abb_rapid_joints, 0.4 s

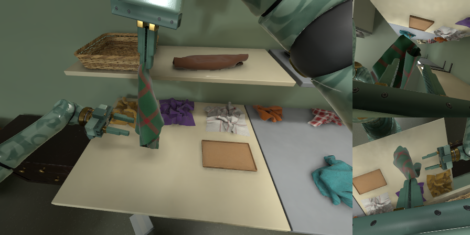R joints 112 -7 -65 64 156 -139 -43, 419 99 1278, -8 17 -98, 8 98 17, 2. L joints 31 54 -30 93 156 -84 -59, 442 213 1025, 1 -97 -25, 100 1 1, 49. Torso joints 368. Base. Head 6 46. Camera 136 8 1406, 69 7 -72, 10 -100 0
T_ROB_R: MoveAbsJ [112.1,-7.1,-64.7,64.0,156.2,-139.5,-43.5], vmax, fine, tool0;
T_ROB_R: g_MoveTo 2.4;
T_ROB_L: MoveAbsJ [30.6,54.3,-29.6,93.3,156.4,-84.3,-58.7], vmax, fine, tool0;
T_ROB_L: g_MoveTo 49.3;
Set_torso [368.2];
Set_base [0.0,0.0,0.0];
Set_head [5.6,45.8];

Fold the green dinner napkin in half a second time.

T_ROB_R: g_MoveTo 5.3;
T_ROB_L: MoveAbsJ [30.7,53.3,-30.0,93.8,154.8,-83.2,-58.6], vmax, fine, tool0;
